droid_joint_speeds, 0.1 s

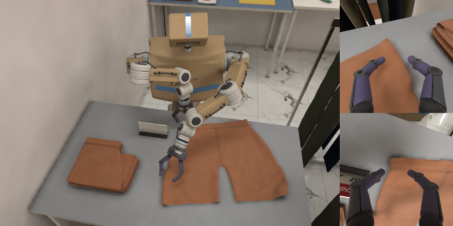R joints 124 -7 -98 115 -67 22 122, 257 -23 63, 0 0 -100, -2 100 0, 52, tips 0 -35 146, 0 34 147. L joints 102 -13 -119 65 -31 -24 -129, 594 -108 58, 72 -40 -57, -48 -88 0, 52, tips 0 35 146, 0 -34 146. Torso joints 377. Base. Camera 1207 -50 1177, -67 -3 -74, -1 100 -4

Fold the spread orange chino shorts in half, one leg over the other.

[-0.09, -0.04, -0.08, 0.00, 0.03, -0.12, 0.01, 0.59, 0.000, 0.000, 0.000, 0.000, 0.000, 0.000, -0.15, -0.07, 0.01, -0.23, 0.07, 0.03, -0.16, 0.58, 0.000, 0.000, 0.000, 0.000, 0.000, 0.000, -0.014, 0.000, 0.000, 0.00]
